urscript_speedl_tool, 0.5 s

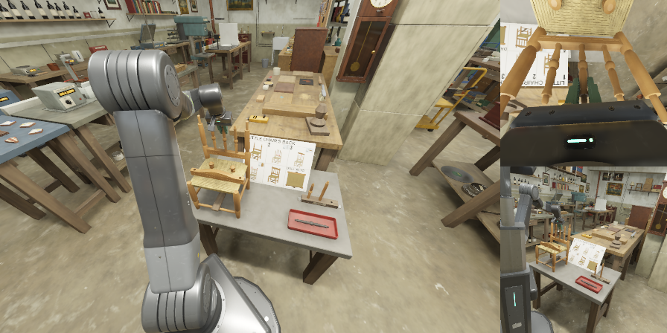R -130 420 726, 5 90 43, -99 0 10, 15. Base. Head -43 42. Camera 816, 0 67 74, 100 0 0

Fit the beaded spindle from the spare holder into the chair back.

speedl(in_tool([0.000, 0.000, 0.001, 0.00, 0.01, 0.00]), a=5)
rq_move(159)
set_base([0.000, 0.000, 0.000])
set_head([0.00, 0.00])
